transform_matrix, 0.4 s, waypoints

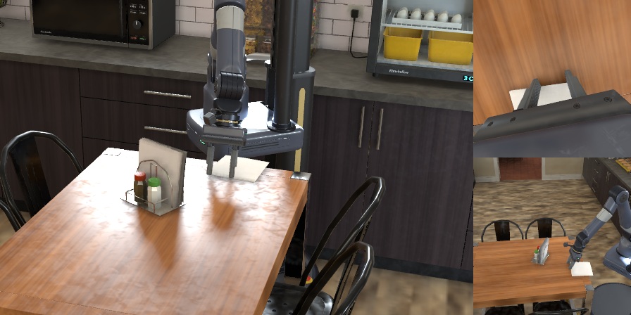R 268 428 21, 21 26 -94, 78 -62 0, 49. Camera 1037 2112 846, -40 -83 -39, -91 42 3
matrix: 0.588 0.781 0.210 0.268 0.735 -0.624 0.264 0.428 0.338 -0.001 -0.941 0.021; gripper: 0.049

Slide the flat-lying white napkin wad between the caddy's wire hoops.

matrix: 0.659 0.745 0.103 0.264 0.672 -0.645 0.364 0.408 0.338 -0.171 -0.926 0.037; gripper: 0.047
